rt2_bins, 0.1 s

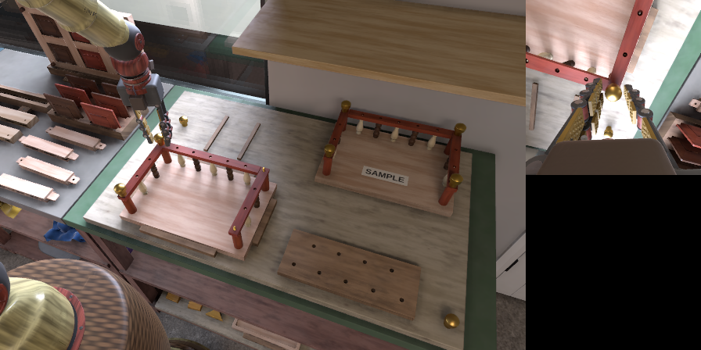R 567 -53 947, 0 0 -100, -11 99 0, 35. Camera -93 -439 1623, 62 11 -77, 11 -99 -5

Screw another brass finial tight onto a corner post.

0 128 128 128 128 128 167 187
